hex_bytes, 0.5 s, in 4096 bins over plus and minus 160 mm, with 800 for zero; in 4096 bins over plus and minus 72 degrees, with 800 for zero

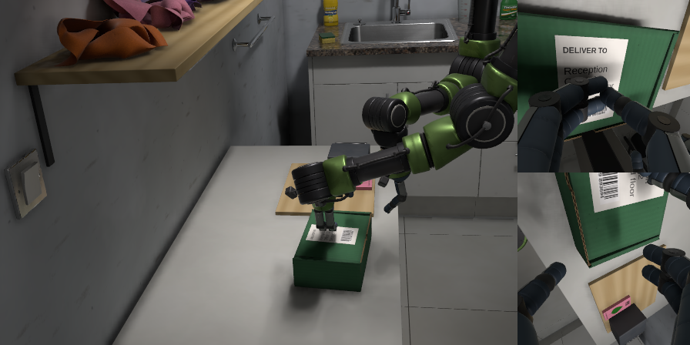R 216 684 1355, -38 87 31, -86 -45 23, 78, tips 0 -48 146, 12 47 147, -12 47 147. L 112 715 1308, 12 91 40, 22 -42 88, 0, tips 0 5 144, 12 -5 145, -12 -5 146. Base. Camera 822, -3 40 91, 100 8 0

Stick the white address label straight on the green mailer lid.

40284F7646F280783E5DB8008008008008008008008008007D07968E9800800800FFF800800800800800800800800800800800800
